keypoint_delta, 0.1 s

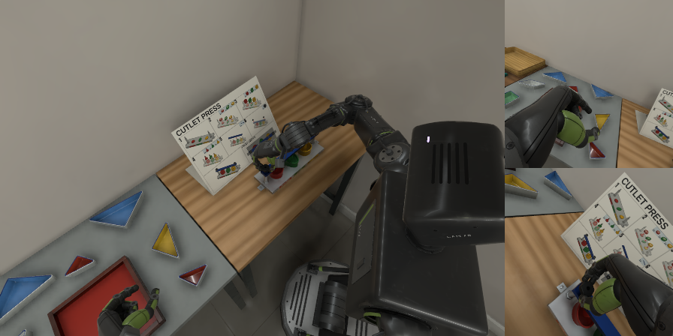R -1 770 547, 1 100 -2, -91 2 40, 24, tips 14 26 124, 24 63 126, 6 66 125, -10 43 56, -22 41 51. L -263 564 94, 11 64 76, 99 1 -15, 18, tips 15 -24 124, 15 -70 126, 7 -44 74, -10 -40 66, -21 -39 59. Base. Camera 886, -5 81 58, 100 6 0

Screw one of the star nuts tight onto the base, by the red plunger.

R500500499489501506516501495t503512497i499493498m500494498r500500500l501499501 L501500500495499501504499499t500499500i501500500m500500500r500500500l499500500 B500500500
